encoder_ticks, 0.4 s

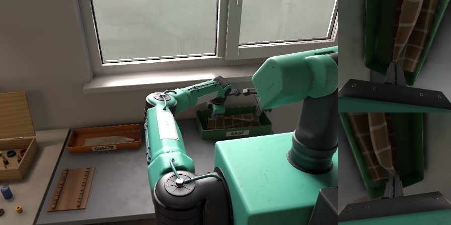R joints 91 36 -102 75 79 -63 -44, 781 -253 90, 36 1 -93, 93 -4 36, 2. L joints 90 2 -101 56 78 -69 -34, 785 -33 97, 36 0 -93, -93 4 -36, 3. Torso joints 577. Base. Camera -316 307 829, 85 -10 -52, -14 -99 -4
3079,2455,892,2904,2945,1333,1551,2,3073,2076,895,2687,2937,1267,1658,3,577,0,0,2048

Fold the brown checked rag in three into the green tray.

3042,2415,899,2815,2934,1379,1514,0,3038,2036,893,2588,2912,1309,1615,5,576,0,0,2048
